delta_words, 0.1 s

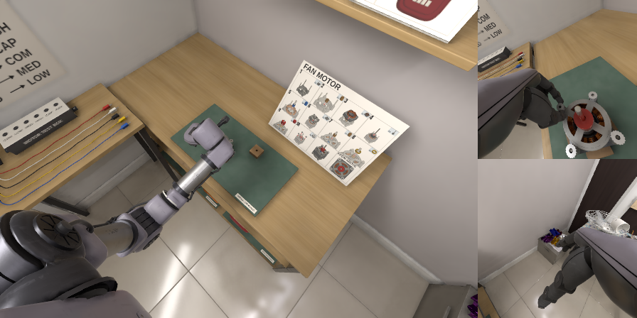R 430 587 -134, 12 94 32, 94 0 -35, 96, tips 15 -12 123, 26 105 124, 5 106 125, -16 106 122, -40 102 103. L -128 731 452, 18 98 11, 78 -8 -62, 3, tips 15 -33 124, 22 -60 125, 5 -43 73, -11 -40 65, -27 -37 59. Base. Head 43 63. Camera 834, 0 89 45, 100 0 0

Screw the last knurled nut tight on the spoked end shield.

R left 1 L left 2 away 1 cw 27 close 3t501492498i499508497m500500498r500500499l500500499 B500500500
